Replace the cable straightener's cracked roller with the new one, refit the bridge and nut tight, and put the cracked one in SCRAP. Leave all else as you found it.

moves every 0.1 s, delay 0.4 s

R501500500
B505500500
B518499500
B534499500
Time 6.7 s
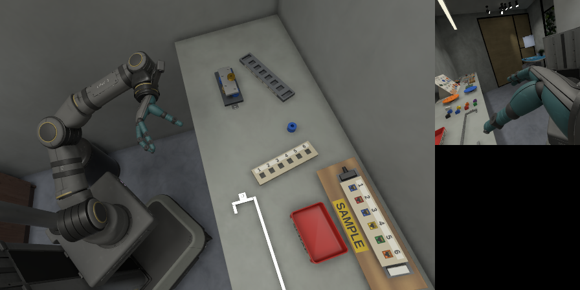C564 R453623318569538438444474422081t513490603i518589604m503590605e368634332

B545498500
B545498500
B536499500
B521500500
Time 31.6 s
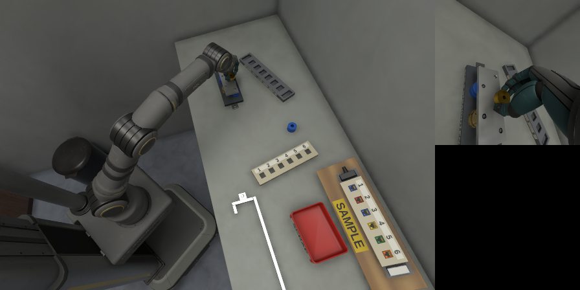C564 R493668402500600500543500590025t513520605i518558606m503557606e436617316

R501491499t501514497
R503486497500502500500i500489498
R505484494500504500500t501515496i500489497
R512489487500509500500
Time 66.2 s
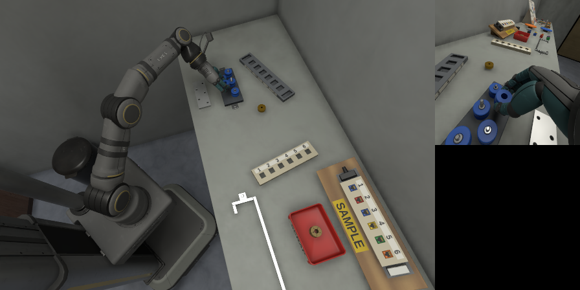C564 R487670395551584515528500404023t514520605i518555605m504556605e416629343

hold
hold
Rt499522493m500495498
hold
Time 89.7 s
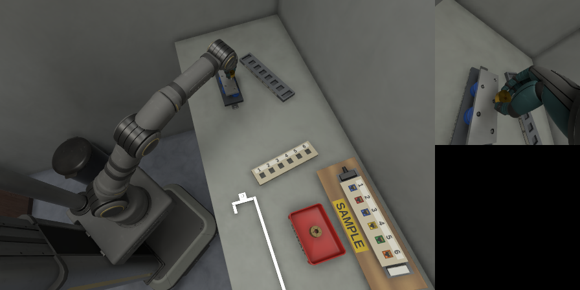C564 R493664402500600501527499596021t513522604i518556605m503556605e437619317

R500504500
R500505500
R500505500
R500505500
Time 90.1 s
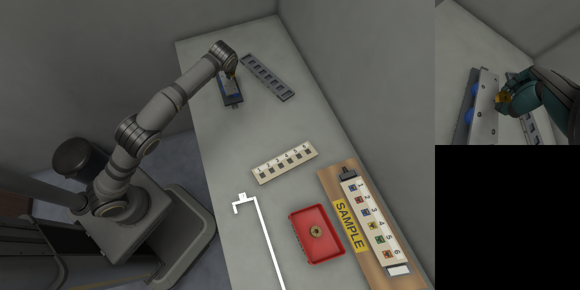C564 R492665402499600501527499596021t512522604i518556605m503556605e438619316

R500505500
R500505500
hold
hold
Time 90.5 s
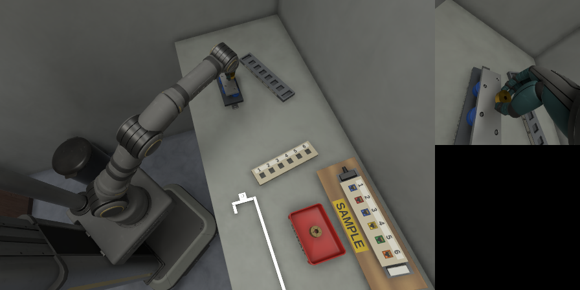C564 R492667403497600502527499596021t512522604i518556605m503556605e438620316

R500499500t503517495i500489496
hold
hold
hold
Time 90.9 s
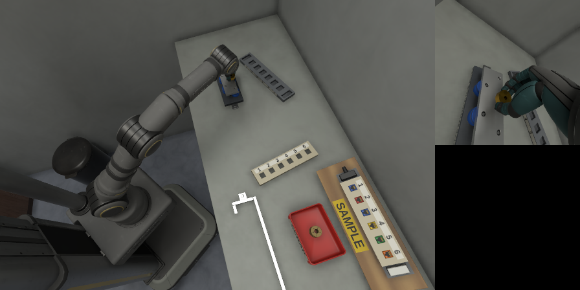C564 R492668403497600502527499596021t512522604i518555605m503556605e439620316

hold
hold
R500500500499500499500
R500499500498500497500
R500499500498500497500
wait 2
R500500508t502513497i499492498m500495499
R498499516t500504499i500497499m500498499
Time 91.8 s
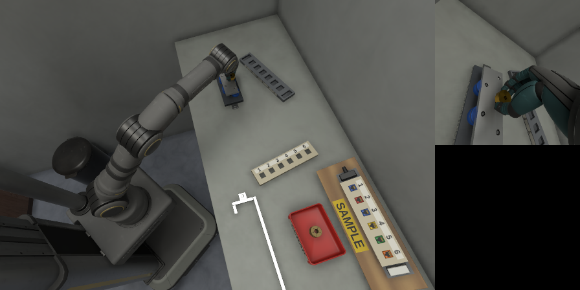C564 R492668403499600500527500596021t513522604i518555605m503556605e438620317

R489499521t500501500i500501500m500501500
R481500518t500504499i500505501m500504501
R480500498t500506499i500506501m500505501
R485500476t500500499i500505500m500505500
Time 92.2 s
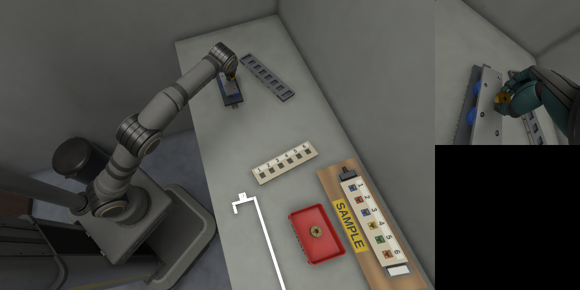C564 R492668403500600499527501596022t513519605i518553604m503554605e438620318

R496499470t500496500i500506500m500506500
R507500477i500505500
R519500487i500504500
R530500490i500502501
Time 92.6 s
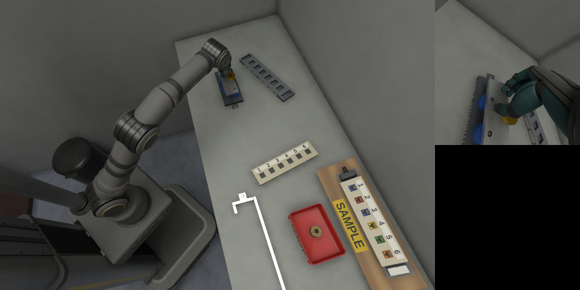C564 R486668407500600500527500596026t513519604i518557605m503558605e436619320

R537500487
R537501487m499491499
R530501502i498492499m500493499
R518500522i498490499m500498500
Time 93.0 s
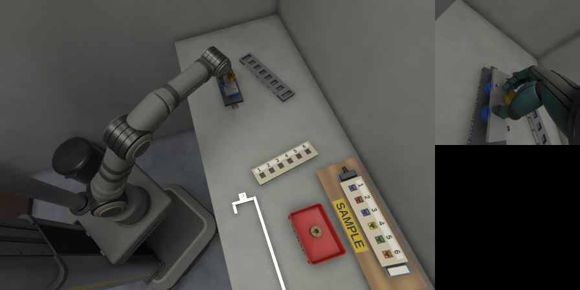C564 R488668400500600500526500597038t513516604i518562605m505569606e434615313

R501501530i499498500m500501500
R487501523m500501500
R478499513i500501500m500501500
R474499508
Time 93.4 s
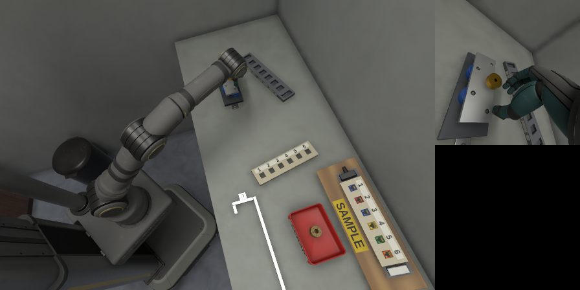C564 R500668398500600500527500596036t513515604i518564605m504563605e441621315

R471499509
R468499510t509503501
R473499496t511510501
R483500477
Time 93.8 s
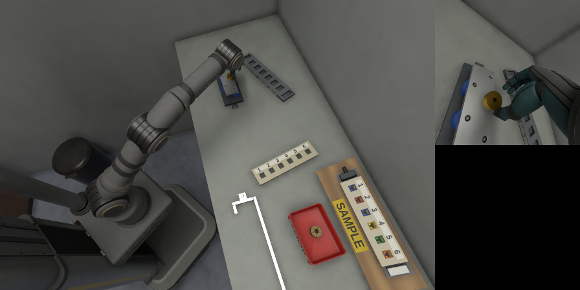C564 R496668406500600499527501596037t507514604i517563605m503563605e441626322

R496499470t500503500
R507500477t498500500
R520500487
R529500491
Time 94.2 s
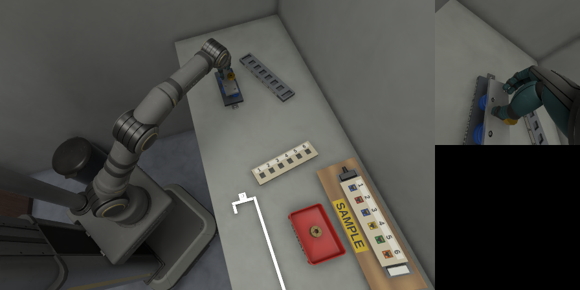C564 R486668407500600500527500596037t514514605i517563605m503564605e436619320

R537501487
R537501487m498491499
R530501502m499492499
R518500523i499490500m500498500
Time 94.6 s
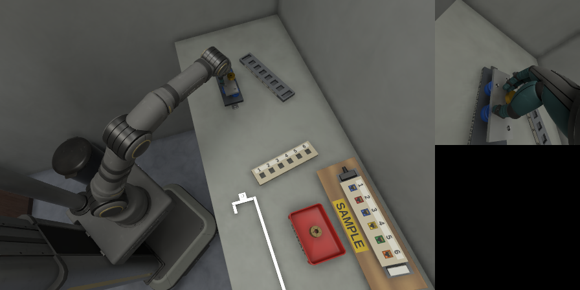C564 R488668400500600500526500597038t513516605i517563605m505569606e434614313

R501501530i500498500
R487501523m500501500
R478499513m500501500
R474499508
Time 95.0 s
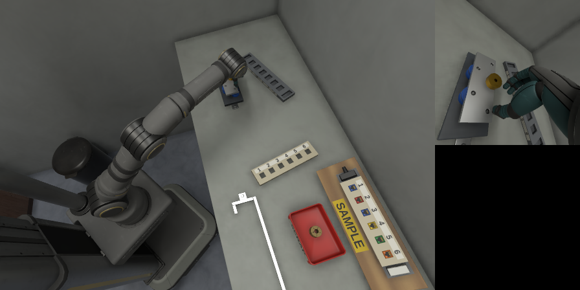C564 R500668398499600500527500596036t513515605i518564605m503562605e440621315

R470499509
R468499510t509503500
R473499496t512509500
R483500477t506509499
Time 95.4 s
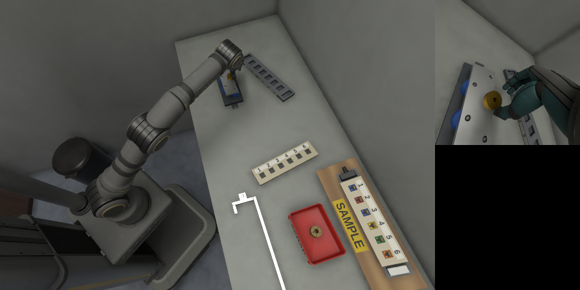C564 R497668406500600499527501596037t507514604i518563605m503563605e441626322

R496499470t500502500
R507500477
R520500487
R529500490
